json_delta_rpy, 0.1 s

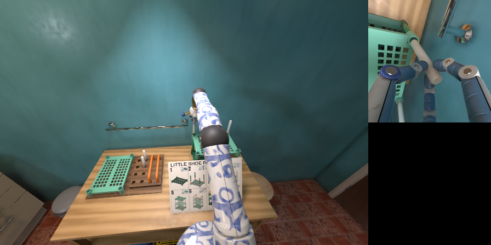R 748 11 347, 38 1 -93, 91 -21 37, 12, tips 0 -11 145, 12 7 146, -14 8 146. Base. Camera 29 144 826, 82 -7 -56, -8 -100 0

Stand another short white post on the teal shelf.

{"arm": {"position": {"x": -0.6, "y": -0.5, "z": -4.2}, "rotation": {"roll": 0.0, "pitch": -0.5, "yaw": 0.0}, "grip": 0.09}}
